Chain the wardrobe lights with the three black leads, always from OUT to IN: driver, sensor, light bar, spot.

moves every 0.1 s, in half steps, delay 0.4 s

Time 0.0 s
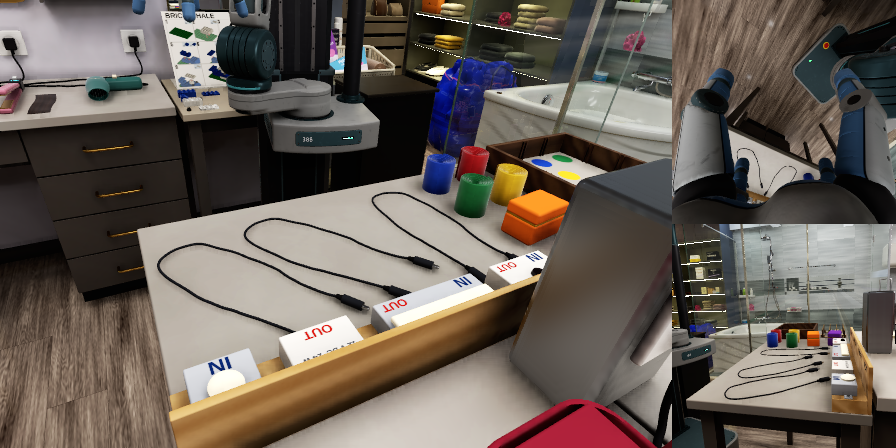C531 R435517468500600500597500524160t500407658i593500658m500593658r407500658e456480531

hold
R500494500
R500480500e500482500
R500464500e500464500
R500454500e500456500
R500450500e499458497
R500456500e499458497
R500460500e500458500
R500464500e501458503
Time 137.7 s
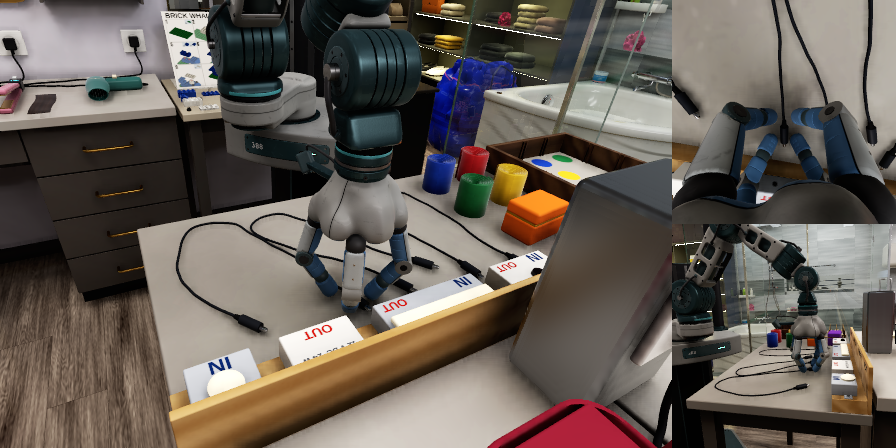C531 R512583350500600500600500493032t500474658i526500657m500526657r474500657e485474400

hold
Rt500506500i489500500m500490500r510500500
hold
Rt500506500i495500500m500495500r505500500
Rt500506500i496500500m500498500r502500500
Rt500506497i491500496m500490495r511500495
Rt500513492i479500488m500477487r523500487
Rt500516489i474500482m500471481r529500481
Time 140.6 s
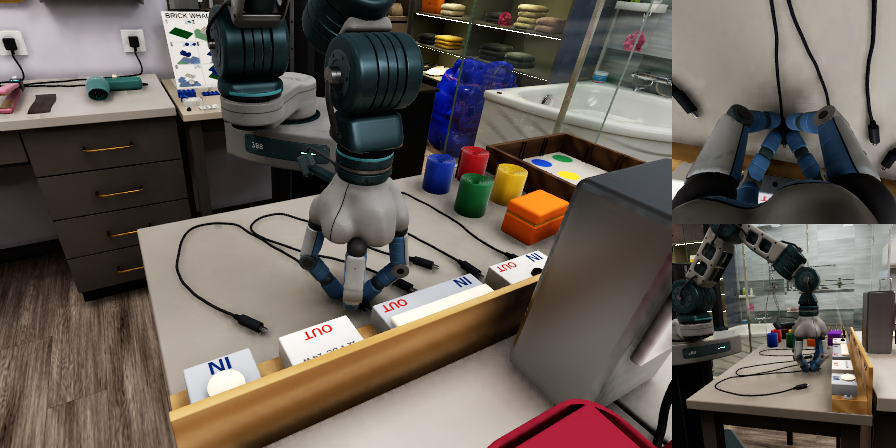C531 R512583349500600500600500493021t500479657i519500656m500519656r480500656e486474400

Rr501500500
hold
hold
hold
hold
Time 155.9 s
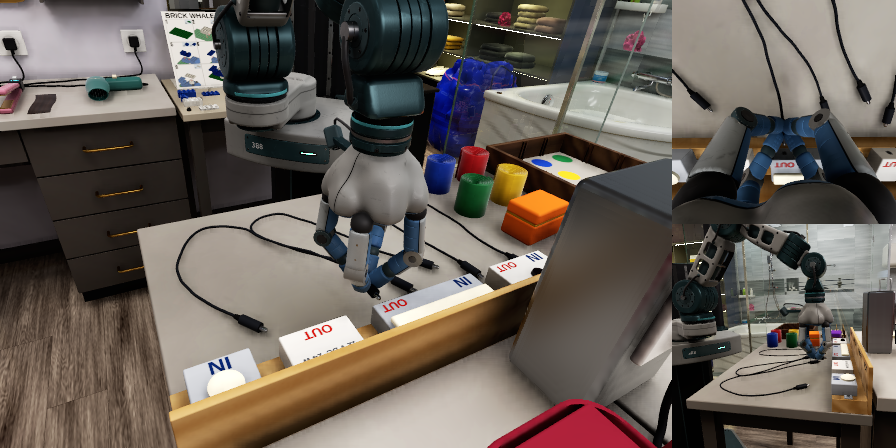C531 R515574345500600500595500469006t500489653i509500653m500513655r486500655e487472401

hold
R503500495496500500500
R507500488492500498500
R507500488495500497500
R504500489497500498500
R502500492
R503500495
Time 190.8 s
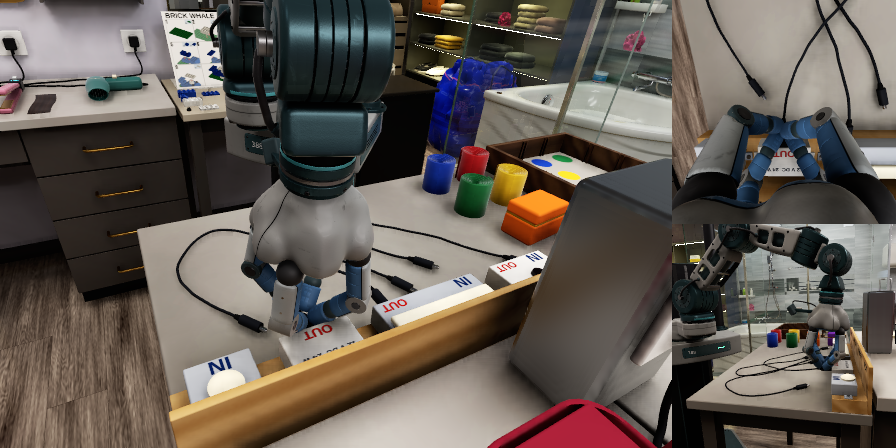C531 R498574329494599511595509470009t500486652i506500647m500515654r485500654e484483387

Ri468500475m500463470r537500470
Rt500514491i481500485m500466473r534500473
R500494500t500508496i489500493m500473481r528500481
R498484503t500503498i495500497m500479486r521500486
R495472509t500501500i499500499m500482489r518500489
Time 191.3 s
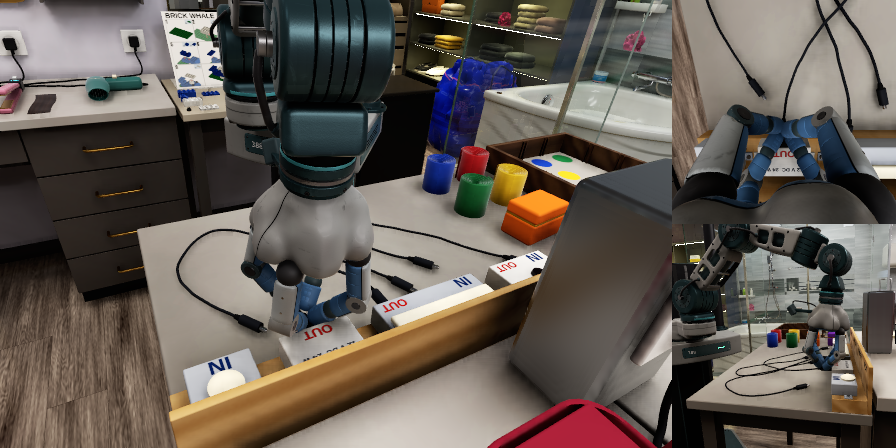C531 R498574329494599511595509470007t500489650i505500646m500514654r485500654e484483387

R492458514t500493503i509500504m500494496r506500496
R492460514t500485506i521500509m500510503r488500504
R495476509t500483507i523500510m500514505r483500506
R497488505t500489504i517500507r485500505
Rt500496501i508500503r492500503
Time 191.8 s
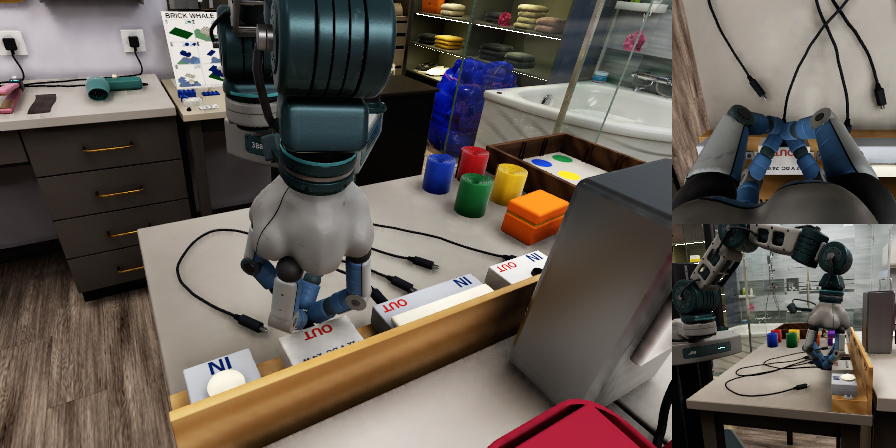C531 R498572329494599511595509470006t500487651i505500647m500512653r490500652e484482388

Rt500501500i502500501
hold
Rt500502500i499500500
hold
hold
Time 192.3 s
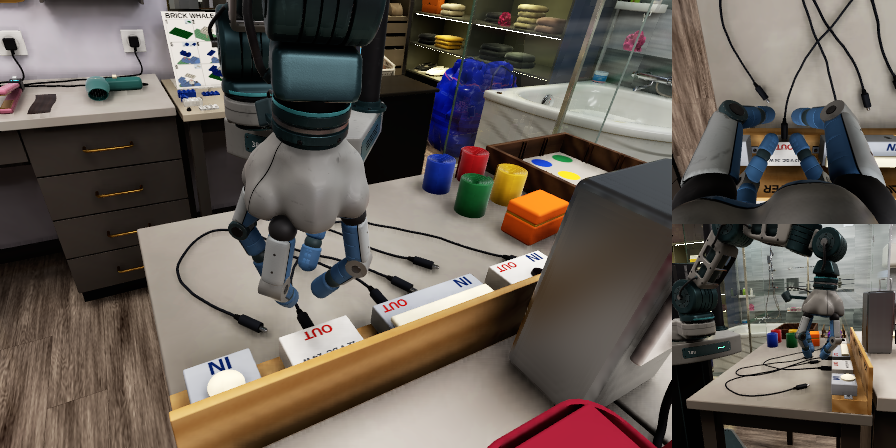C531 R496565332494599511595509470035t500470658i527500657m500525657r475500657e482479391

R495512509491500495500t500504500i497500501m500497500r503500500
R493524517483500490500t500504500
R493530512483500490500t500504500i497500501
R500532500490500494500t500504498i496500498m500495498r505500498
R506528494t500501500i498500500m500499500r501500500
R503520495498500499500
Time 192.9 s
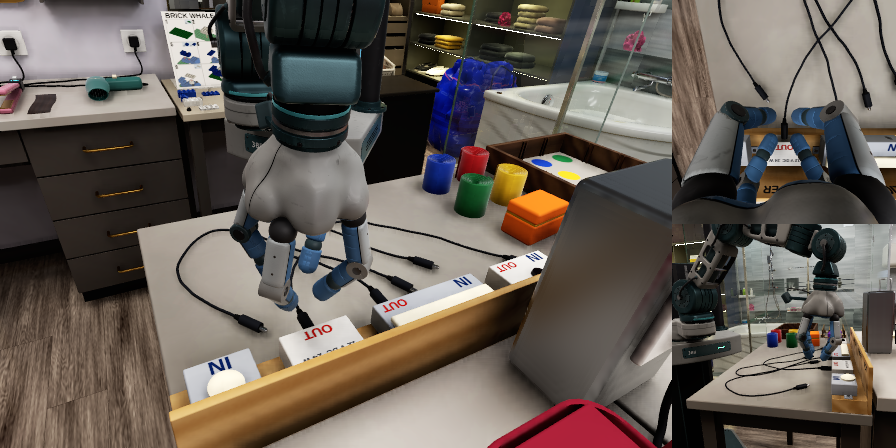C531 R496566332495599509595507470033t500473658i527500657m500525658r475500658e481478392

R500514496
R500512496
R502506497
hold
hold
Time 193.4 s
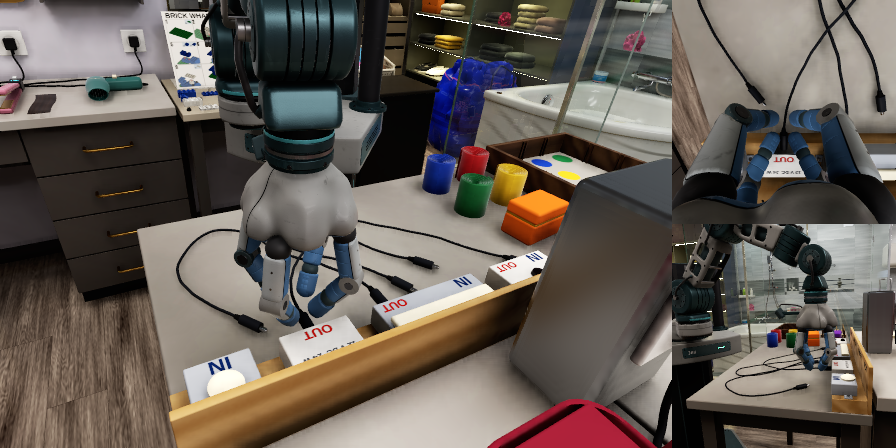C531 R496574333500600500595500470025t500477658i523500657m500522657r478500657e478476394

Rt500506500i495500500m500495500r505500500
hold
Rt500506500i494500500m500495500r505500500
Rt500506500i494500500m500500499r500500499
Rt500506500i494500500r500500499
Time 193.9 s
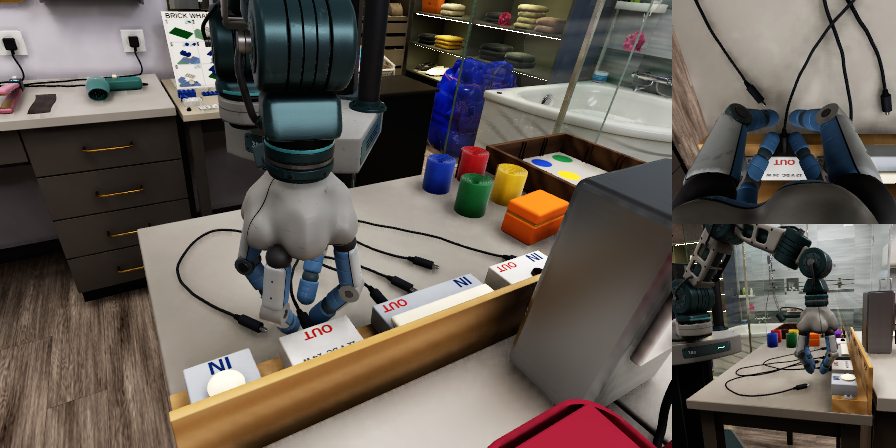C531 R496575332500600500595500470026t500477658i523500658m500522658r478500658e479477394

Rt500506500i494500500
Rt500506499i494500499
Rt500507499i493500499
Rt500507499i492500499
Rt500503499i492500499
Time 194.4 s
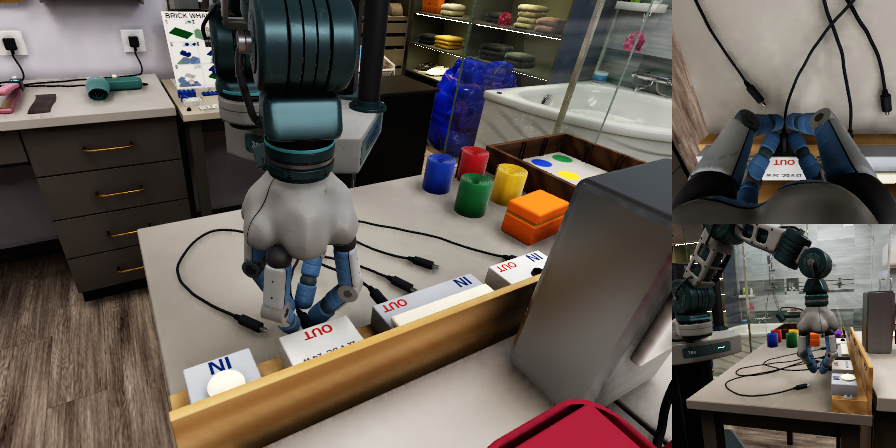C531 R497575332500600500595500470015t500486658i516500658m500521658r479500658e479477394

Ri490500498
Rt500511494i485500492m500490496r511500495
Rt500524485i467500476m500472483r529500483
Rt500534475i453500458m500458469r542500468
Rt500536472i451500453m500457465r543500464
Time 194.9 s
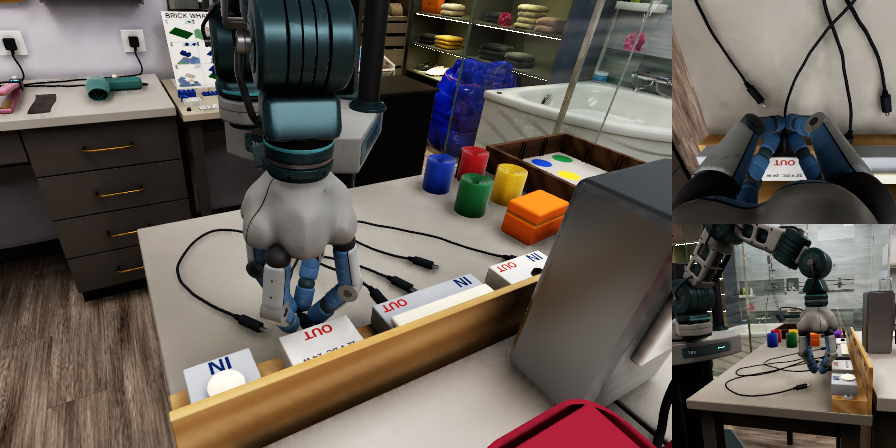C531 R496575332500600500595500470013t500489660i513500661m500521658r479500658e479477394

Rt500534475i453500457m500461469r540500468
Rt500529481i459500467m500467477r533500477
Rt500527482i462500470m500470479r531500479
hold
R501500498
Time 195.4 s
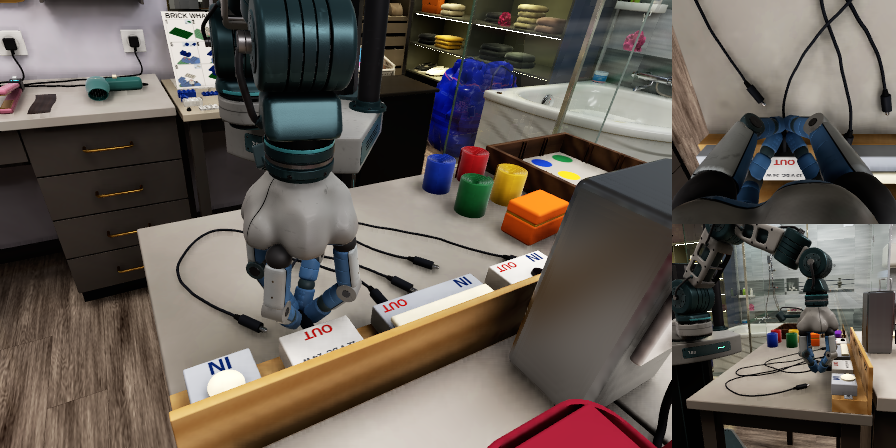C531 R496575332500600500595500470006t500491658i511500660m500517656r484500656e479477394

R502500497
R504500493t500528480i460500467m500468477r533500476
R506500490t500531478i456500462m500464473r537500472
R508500486t500534474i453500456m500460468r540500467
R509500484t500535473i452500454m500459466r541500465
R509500484
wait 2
R507500488
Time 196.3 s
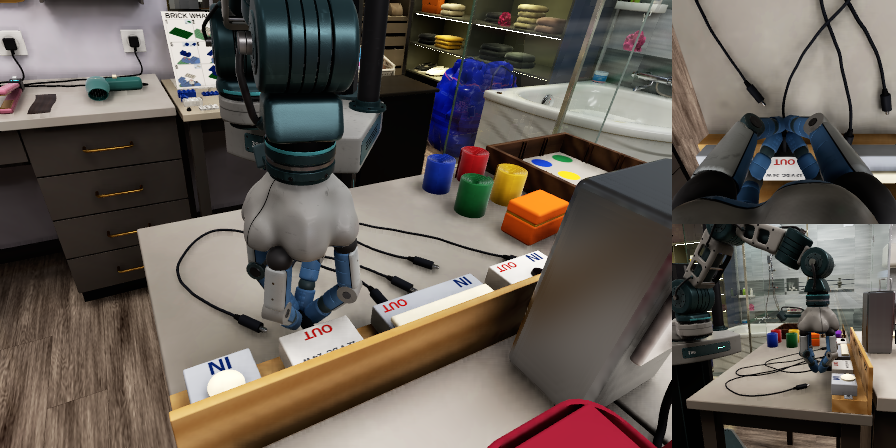C531 R497575332499600501595501470006t500491658i511500659m500516655r484500656e479478393

R504500493
R502500497
R500500500
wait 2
R503500495
R504500493
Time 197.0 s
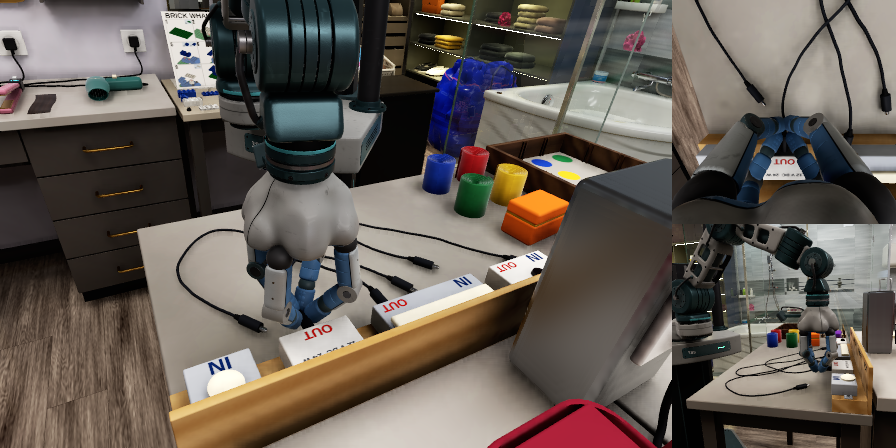C531 R497575332499600500595501470005t500492658i510500659m500516655r485500655e479477393

R503500495
R502500497t500534474i453500456m500460467r541500467
R501500498t500525482i463500468m500468477r532500477
Rt500505493i487500488m500486493r513500493
Rt500491499i506500497m500501501r498500501
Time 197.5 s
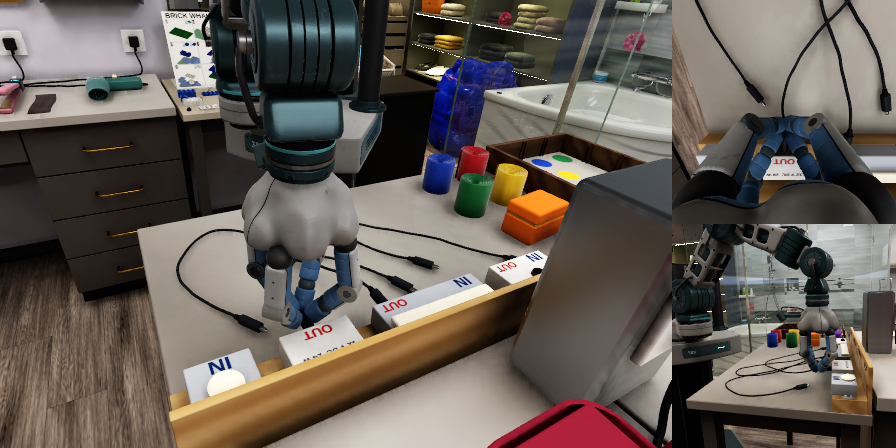C531 R497575332500600500595501470005t500492658i510500659m500516655r485500655e479477393

Rt500489500i509500499m500503502r496500502
Rt500489502i509500500m500503502
Rt500494501r498500501
Rt500499500i502500500
Rr499500501
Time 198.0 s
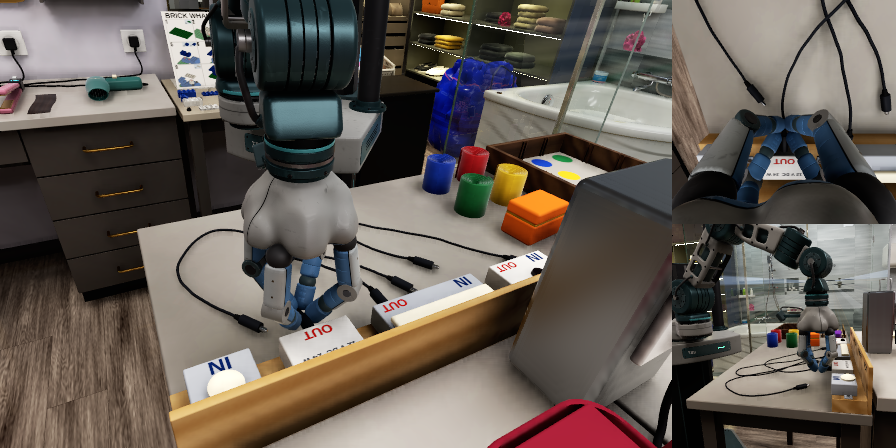C531 R497575332500600500595500470012t500487656i514500657m500518656r482500657e479477393

R498492503i499500500
R496480507t500494500i505500500m500507500r493500500
R494470510t500494500i506500500m500507499
R493466512m500505499r495500499
R494470510
R495478509r500500499
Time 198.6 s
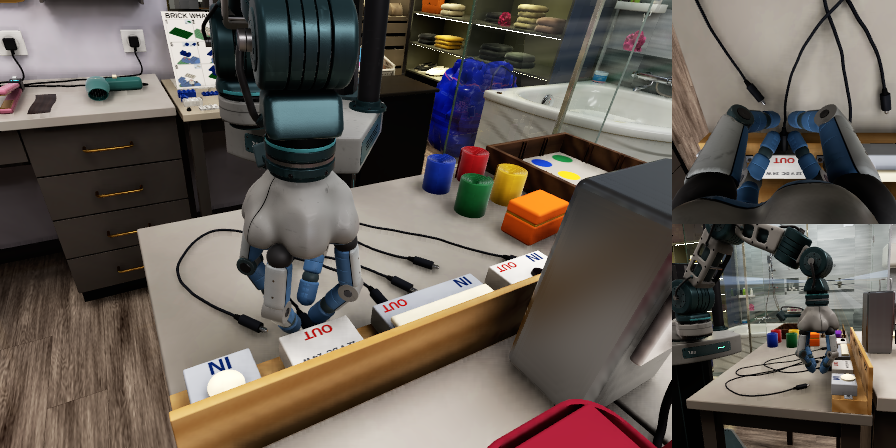C531 R497574332500600500595500470021t500480657i520500657m500520658r479500658e479476394

hold
hold
R500500500
hold
hold
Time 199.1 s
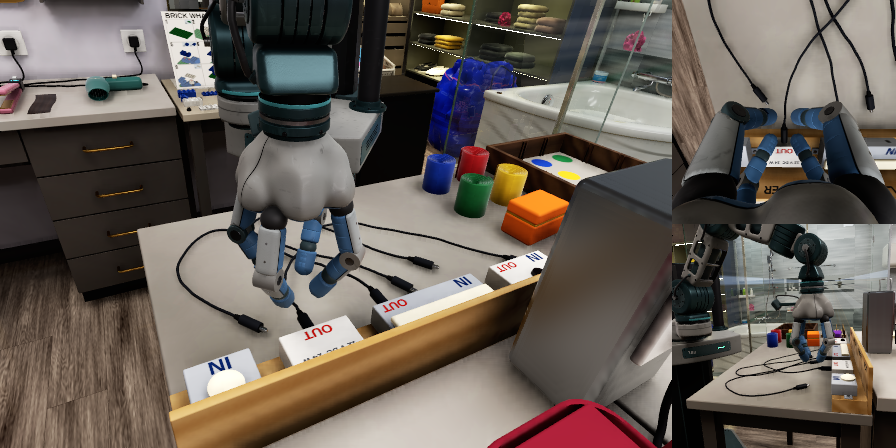C531 R495567334500600499595500470033t500474657i526500657m500526657r474500657e477473398

R516500509500496500500
R530500519500492500500
R550500530500490500500
R564502538500488500500
R577502546500484500500
R585502553500480500500
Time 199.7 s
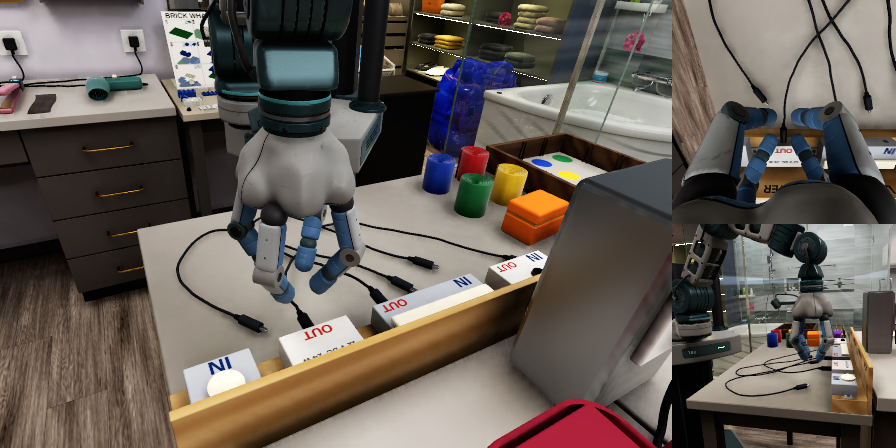C531 R496567335500600500596500471033t500474657i526500657m500526657r474500657e477472399

R589502554500480500500
R589502554500480500500
R590502555503480499500
R590500555503480499500
R589502554500480500500
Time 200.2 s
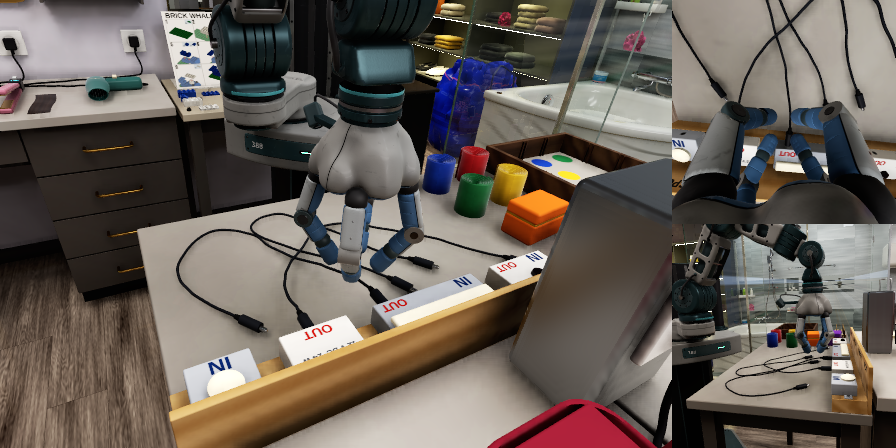C531 R514567346500600499599500484033t500474657i526500657m500526657r474500657e485470404

R589502554500482500500
R587502554500482500500
R583502549501482498500
R573502546501484498500
R563504540500486500500
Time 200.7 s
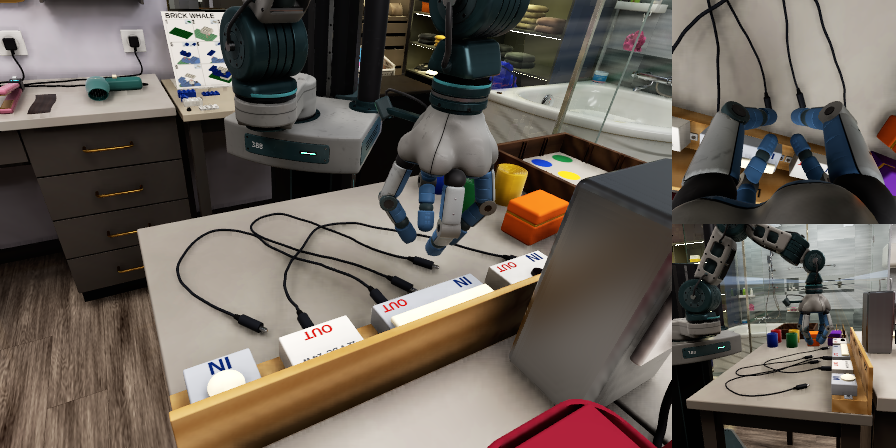C531 R539568361500600500600500503033t500474657i526500657m500526657r474500657e497469409

R550512530500488500500
R537518521500492500500
R521520512501496498500
R509516505
R500510500
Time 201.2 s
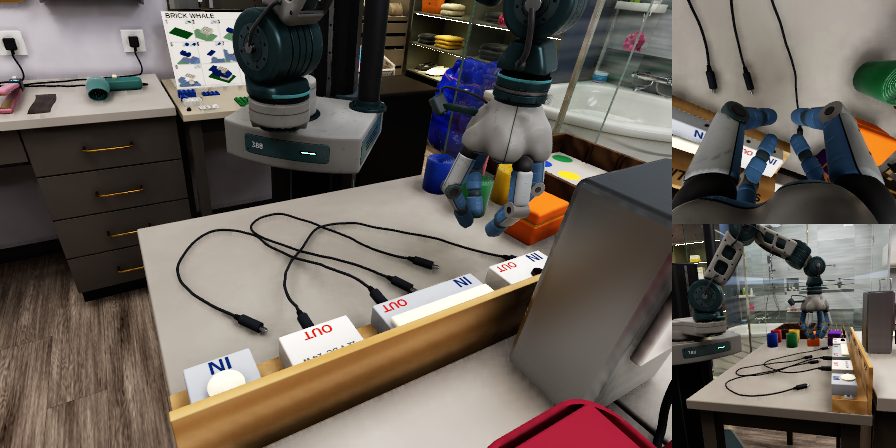C531 R560568374500600500598501518033t500474657i526500657m500526657r474500657e509470413

hold
hold
hold
hold
R495514502500492500500t500502499i496500499m500497499r502500499
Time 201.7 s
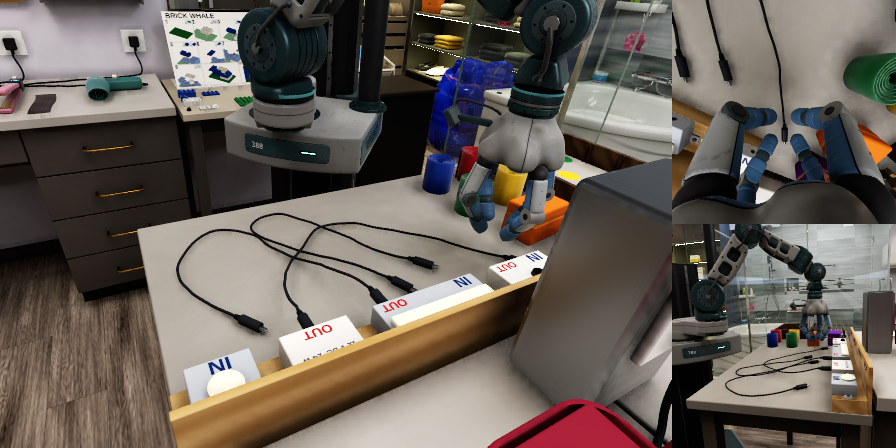C531 R565573377500600500598500522033t500474657i526500657m500526657r474500657e513472413

R491528504500488500500t500509496i486500494m500486494r513500495
R489536503500488500500t500504499i494500498m500494498r505500499e499512493
R492534502500492500500t500510496i485500493m500485493r515500493e499514493
R495528502500496500500t500498501i501500501m500501501r499500501
R499520502t500505498i491500497m500492497r509500497
R500516500t500493503i511500505m500510505r490500505
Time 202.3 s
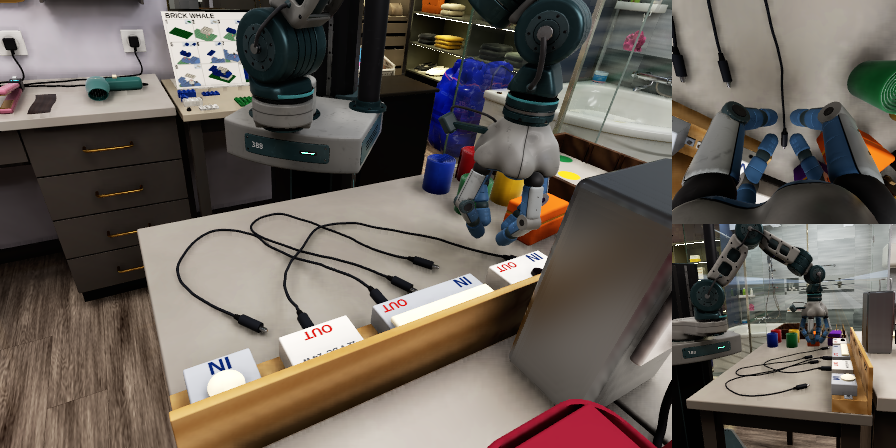C531 R564576377500600500596500526027t500477656i522500656m500523656r477500656e514473412

R500512500t500495503
Rt500494503
Rm500505502
Rt500504500i497500501m500497501r503500501
Rm500497501
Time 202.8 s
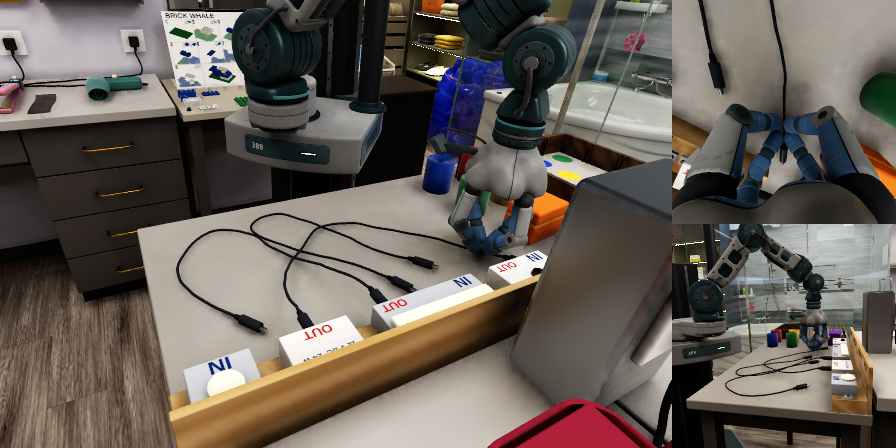C531 R563583378500600500595500530013t500482654i513500653m500514653r486500653e515476411

Rt500505500m500496500r504500500
Rt500504500i495500500m500495500r505500500
Rt500504500i495500500m500495500r505500500
Rt500505500i495500500m500495500r505500500
Rt500505500i495500500m500495500r505500500
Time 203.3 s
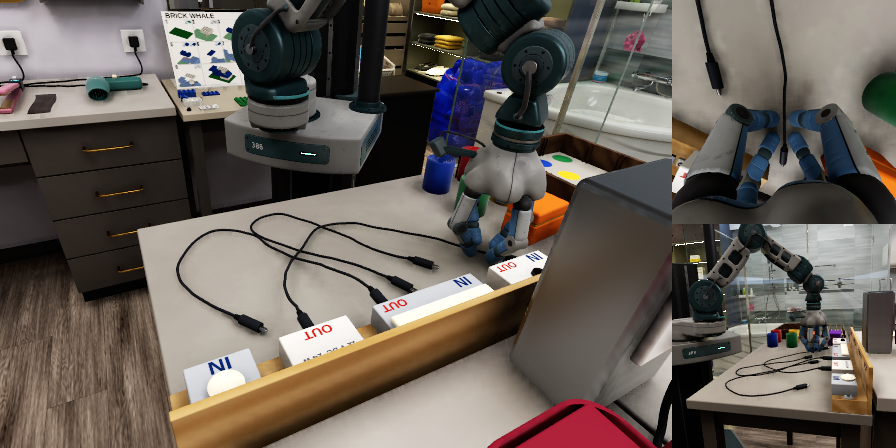C531 R563583378500600500595500530022t500479657i521500657m500521657r479500657e515476410

Rt500505500i495500500m500495500r505500500
Rt500505500i495500500m500495500r505500500
Rt500505500i495500500m500495500r505500500
Rt500506500i494500500m500494500r506500500
Rt500507499i493500499m500493499r507500499
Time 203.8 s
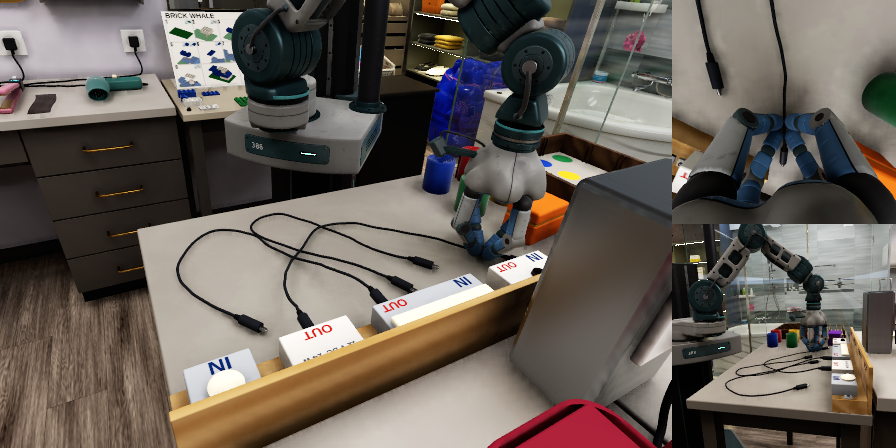C531 R563583378500600500595500530009t500486657i515500658m500515658r485500657e515476410

R497504501t500508498i491500498m500492498r508500498
R486504508500510500500t500509498i490500498m500490498r510500498
R474504518500524500500t500511494i485500492m500486492r515500492
R464506523499530502500t500525485i466500477m500466477r534500477
R464506523499530502500t500536473i451500457m500451457r549500457
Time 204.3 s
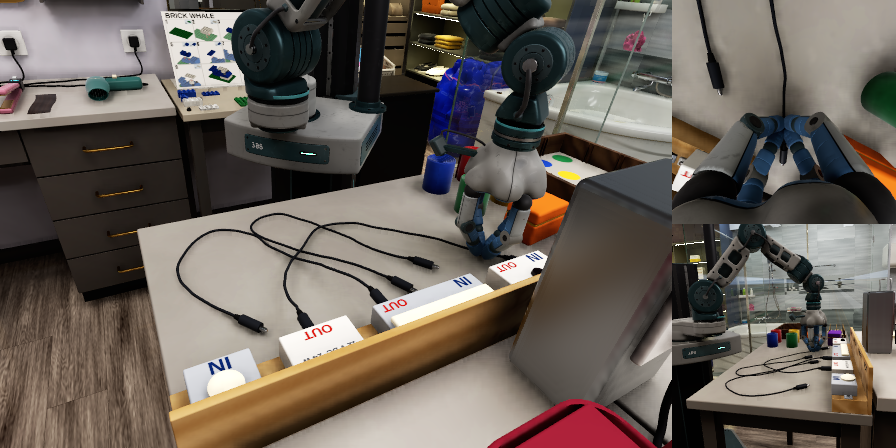C531 R563583378500600500595500530002t500490660i512500660m500511660r488500660e515476410

R471504518502526501500t500539469i449500451m500449451r551500451
R480504514502518501500t500536472i450500453m500451453r550500453
R489504508t500527480i461500467m500461467r539500467
Rt500506493i487500488m500488488r513500488
Rt500489499i508500497m500508497r492500497
